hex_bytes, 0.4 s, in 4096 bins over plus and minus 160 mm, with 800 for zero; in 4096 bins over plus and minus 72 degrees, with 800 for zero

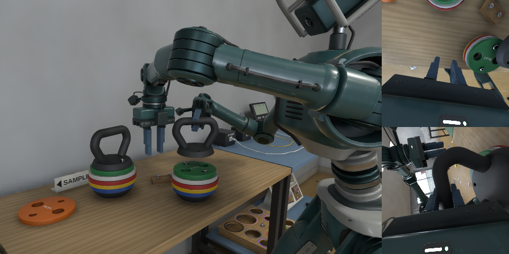R 20 176 932, -15 25 -96, -2 97 25, 28. L -99 222 769, 0 100 1, 77 -1 64, 28. Base. Camera 412, 1 20 98, 100 -3 0

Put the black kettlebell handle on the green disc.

74E75EA8784859F773FF6800800800800800800BE1800800800
